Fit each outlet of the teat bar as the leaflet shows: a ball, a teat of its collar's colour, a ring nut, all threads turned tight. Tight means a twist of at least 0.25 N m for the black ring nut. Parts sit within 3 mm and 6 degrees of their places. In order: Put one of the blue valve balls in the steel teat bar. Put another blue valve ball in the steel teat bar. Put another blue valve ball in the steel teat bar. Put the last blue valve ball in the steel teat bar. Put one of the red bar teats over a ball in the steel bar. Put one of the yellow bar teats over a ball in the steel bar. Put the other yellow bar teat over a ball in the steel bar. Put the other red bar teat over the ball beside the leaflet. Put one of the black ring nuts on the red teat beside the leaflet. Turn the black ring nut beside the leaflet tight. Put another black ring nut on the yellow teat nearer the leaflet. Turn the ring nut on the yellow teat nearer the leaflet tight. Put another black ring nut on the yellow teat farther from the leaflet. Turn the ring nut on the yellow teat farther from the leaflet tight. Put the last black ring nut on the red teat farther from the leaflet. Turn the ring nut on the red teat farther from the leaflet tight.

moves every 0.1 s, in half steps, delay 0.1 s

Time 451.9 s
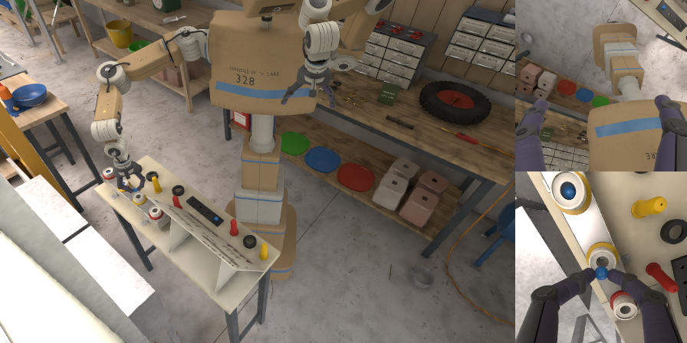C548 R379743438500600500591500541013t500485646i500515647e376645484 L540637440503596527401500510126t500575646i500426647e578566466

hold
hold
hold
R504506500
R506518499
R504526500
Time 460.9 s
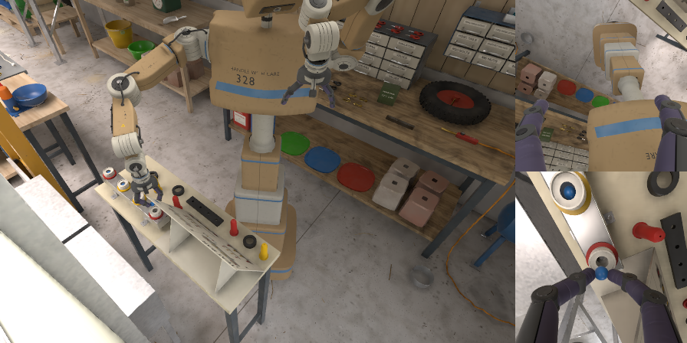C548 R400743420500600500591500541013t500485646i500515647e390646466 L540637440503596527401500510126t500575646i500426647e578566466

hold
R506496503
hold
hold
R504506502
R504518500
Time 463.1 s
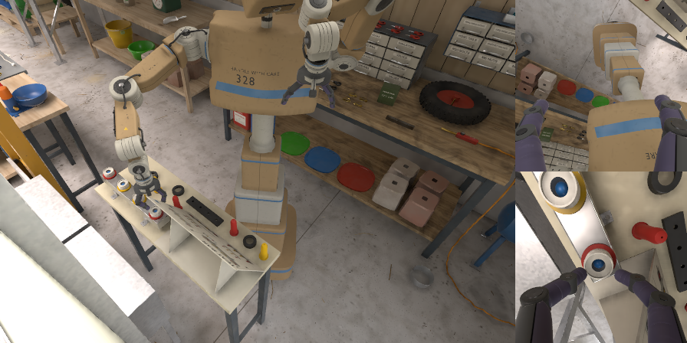C548 R403746422500600500591500541034t500474646i500525647e390648467 L540637439503596527401500510126t500575646i500426647e578566466

R561502571
R555514564
R543520549
R525518529
R512516515
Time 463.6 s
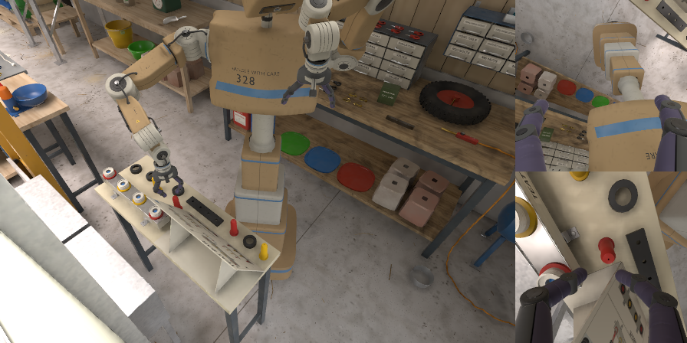C548 R416747438500600499591500541034t500475646i500525646e385651473 L540637440503596527401500510126t500575646i500426647e578566466

R507508507
hold
hold
hold
R500506502e505498492
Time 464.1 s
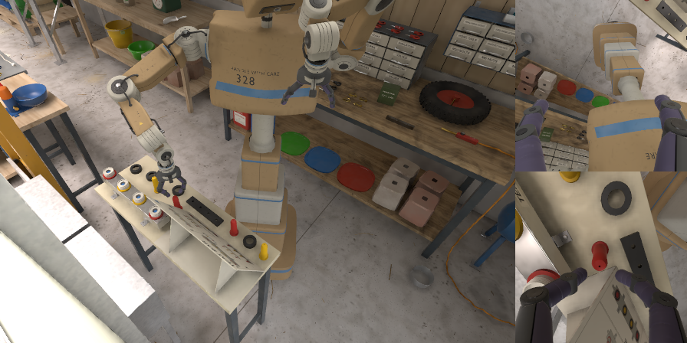C548 R417750440500600500591500541034t500475646i500525646e386652473 L540637440503596527401500510126t500575646i500426647e578566466

R498520502
R500534500
R502542500
R502540502
R502532504
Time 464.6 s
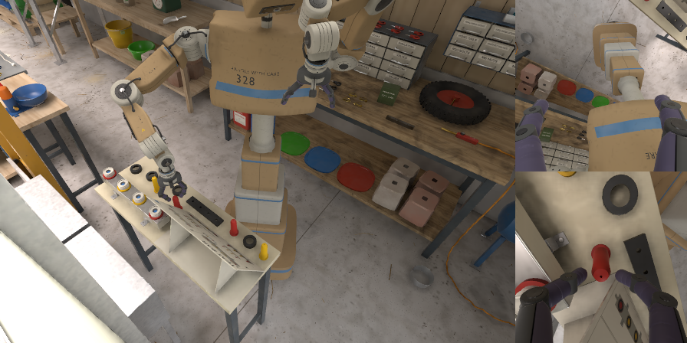C548 R417759440500600500591500541034t500475646i500525646e389656472 L540637440503596527401501510126t500575646i500426647e578566466

R502520502
R502512502
hold
R502498502
hold
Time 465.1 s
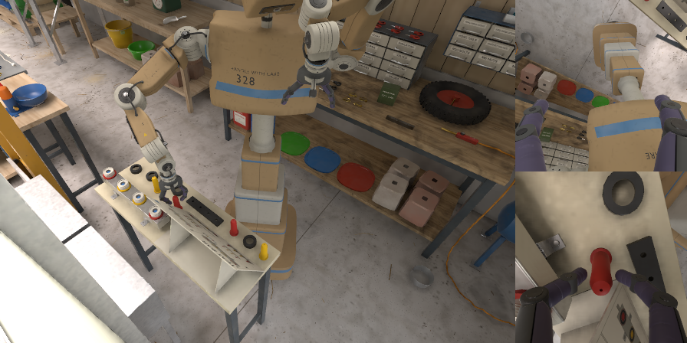C548 R417763440500600500591500541034t500475646i500525646e390658472 L540637440503596527401500510126t500575646i500426647e578566466

hold
Rt500505500i500495500
hold
Rt500505500i500495500
Rt500505500i500495500
Rt500505500i500495500
R504494502t500502499i500497499
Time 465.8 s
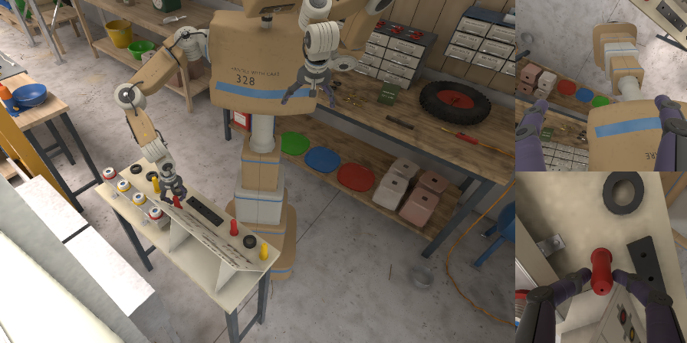C548 R417763440500600500591500541022t500481647i500520647e390658473 L540637440503596527401500510126t500575646i500426647e578566466

R502484502t500505498i500492497
R498468504t500508496i500487495
R483448510
R462434520t500509497i500487496
R439434527
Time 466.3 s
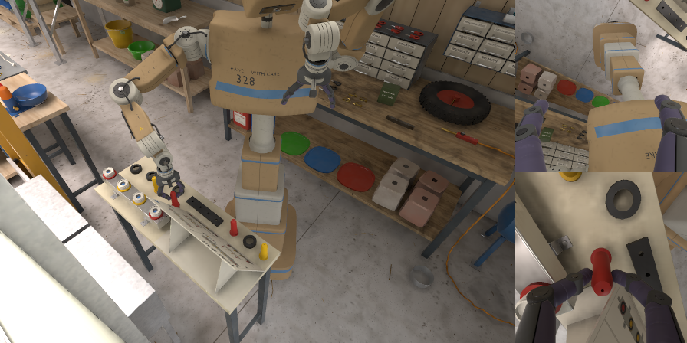C548 R412753441500600500591500541019t500482645i500518646e384653476 L540637440503596527401500510126t500575646i500426647e578566466

R422442536
R415450541
R413456541
R409460540
R409464540
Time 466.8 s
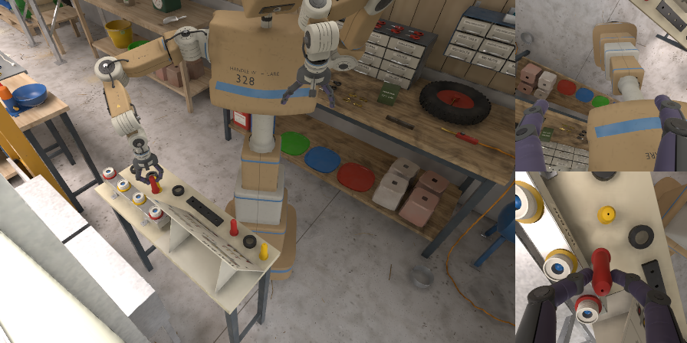C548 R389741451500600500591500541018t500483645i500518646e371642493 L540637440503596527401500510126t500575646i500426647e578566466

R409464540
R411468541
R407470542
R409472540
R405474542
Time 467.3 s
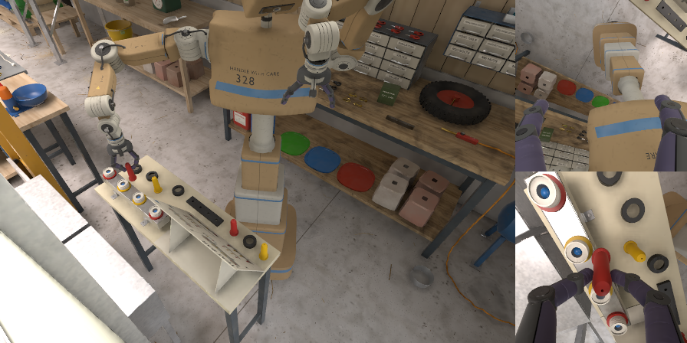C548 R366734460501600500591500541017t500483645i500517646e367636505 L540637440503596527401500510126t500575646i500426647e578566466

R407478542
R411484542
R419492537
R436504531
R453512523
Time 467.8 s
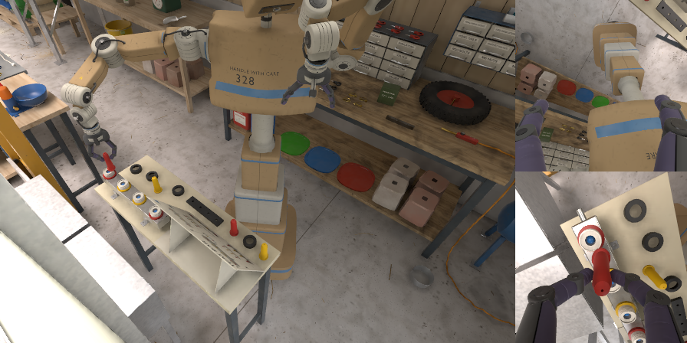C548 R342731470501600500591499541017t500483645i500517646e366634511 L540637440503596527401500510126t500575646i500426647e578566466

R474516515
R491514505
hold
R504500502
R504496502500500502500
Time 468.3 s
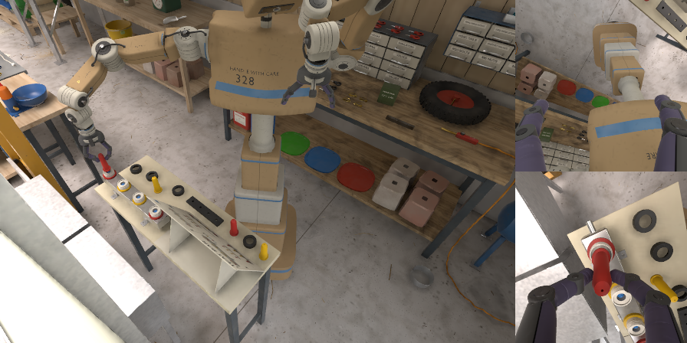C548 R337734472500600500591500541017t500483645i500517646e367636509 L540637440503596527401500510126t500575646i500426647e578566466

R504496502
hold
R504498502
R504506502
R504514504
R504516502
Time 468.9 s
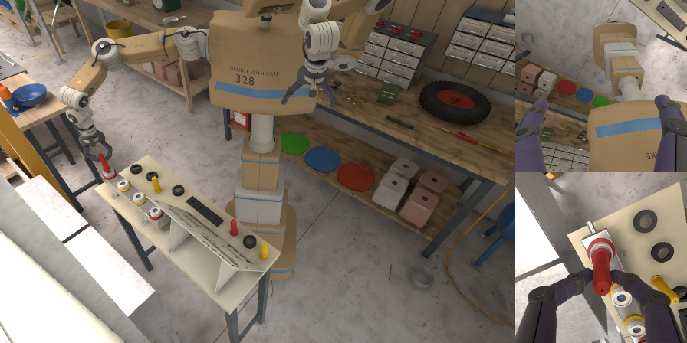C548 R337736472500600500591500541017t500483645i500517646e367637508 L540637440503596527401500510126t500575646i500426647e578566466

R504510502
R502502502
hold
hold
hold
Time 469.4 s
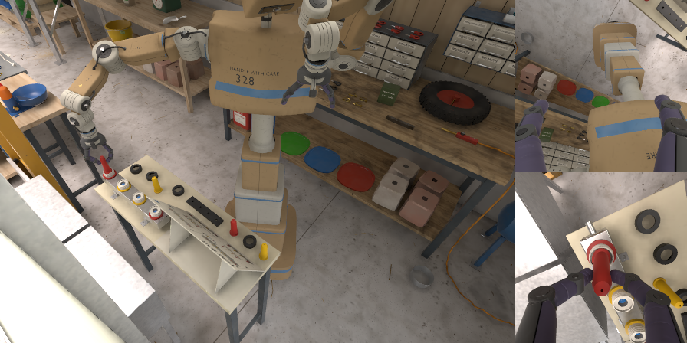C548 R337738473500600500591500541017t500483645i500517646e367638508 L540637440503596527401500510126t500575646i500426647e578566466

Rt500504499i500494498
Rt500499500i500499500
Rt500498500i500502500
R504494502t500496500i500504500
R504486502t500494500i500507500
R504474502t500494500
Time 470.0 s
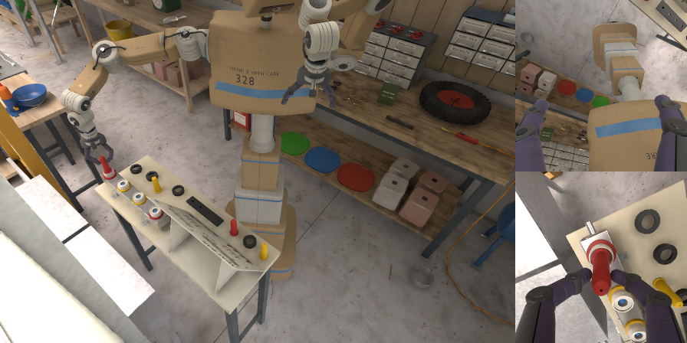C548 R337738473500600500591500541022t500480646i500519646e367638508 L540637440503596527401500510126t500575646i500426647e578566466

R504456502
R504444502
R504444502
R504454502
R504466502
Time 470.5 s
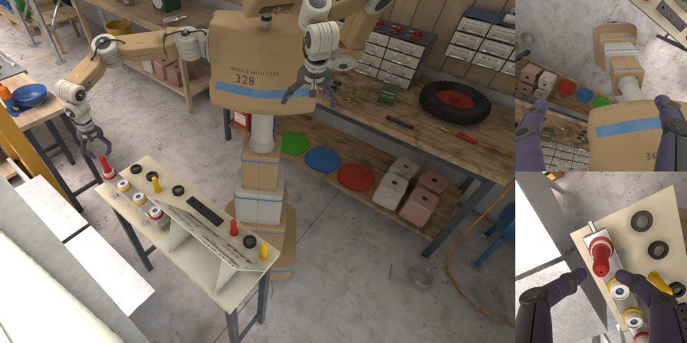C548 R337728473499600500591501541034t500474646i500525646e366633512 L540637440503596527401501510126t500575646i500426647e578566466

R502478502
R502488502
hold
R504496502
hold
B501501501
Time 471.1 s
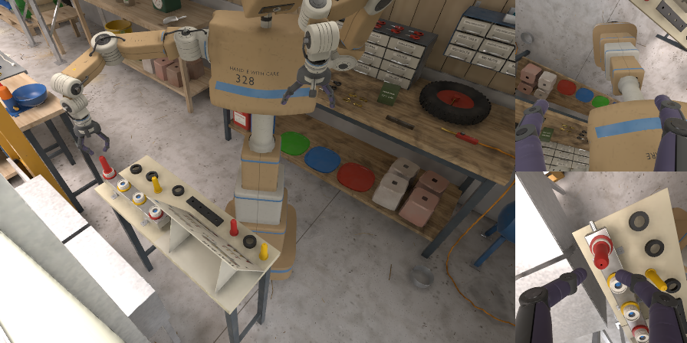C548 R337723473500600500591500541034t500474646i500525646e366632513 L540637440503596527401500510126t500575646i500426647e578566466

B505507507
B514518518
B523529530
B530538540
B533544545
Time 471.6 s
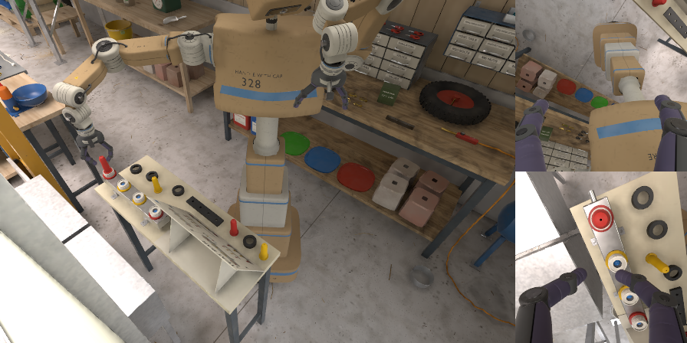C548 R351723449500600500587500549034t500474646i500525646e377632492 L557637433501596527400501502126t500575646i500426647e593566462

B534545545
B531541541
B524532533
B515520522
hold
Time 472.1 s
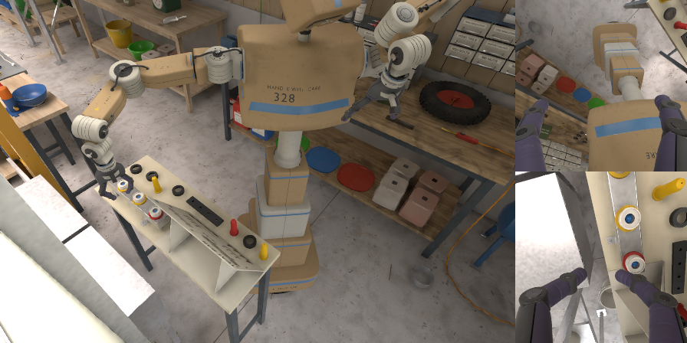C548 R381722413499600500580500560034t500474646i500525646e399632459 L587637424497596527401500489126t500575646i500426647e617565459

hold
hold
hold
hold
hold
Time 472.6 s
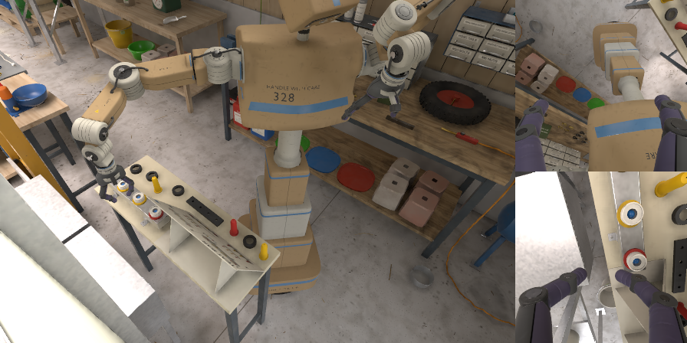C548 R379723413500600500580500560034t500474646i500525646e400632458 L584637425498596527401501489126t500575646i500426647e616566458

hold
hold
hold
hold
R507500513
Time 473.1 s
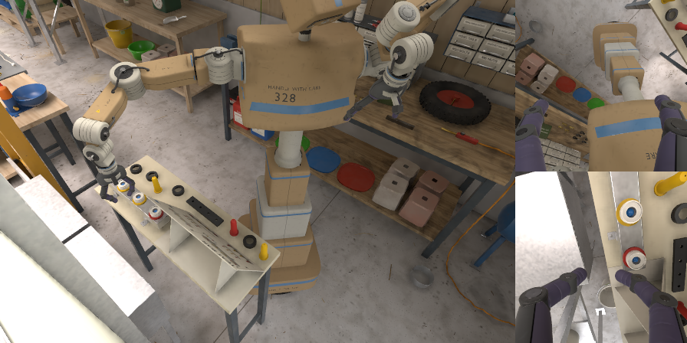C548 R380723413500600500580500560034t500474646i500525646e400632458 L585637425497596527401501488126t500575646i500426647e616566458

R509504529500502500500
R510512553
R514520576500504500500
R516524590
R518528597500504500500
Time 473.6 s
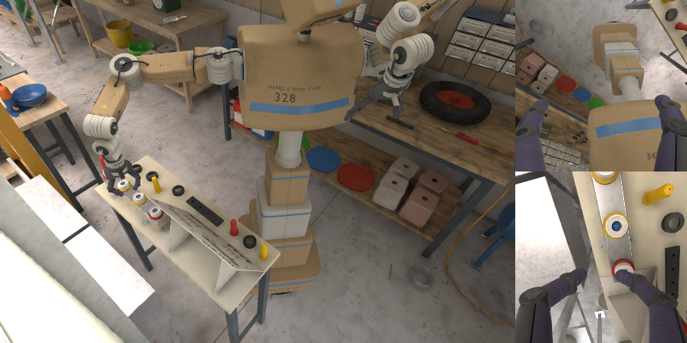C548 R382727425499600500581500558034t500474646i500525646e397630468 L585637425497596527401500488126t500575646i500426647e617566458

R518530597
R518534597498502498500
R518536593498504498500e501488544
R518538595e502494536
R515538584500504500500e502498522
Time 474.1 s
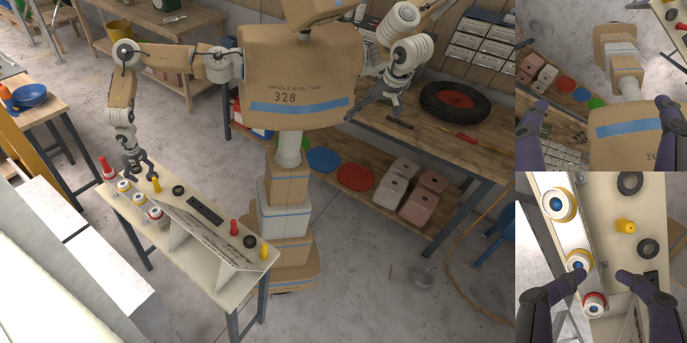C548 R386737451500600500583500556034t500474646i500525646e397624483 L585637425497596527401500488126t500575646i500426647e616566458

R512538574e501506510
R510538557500502500500
R508534541500502500500
R506526523
R503516510498502500500
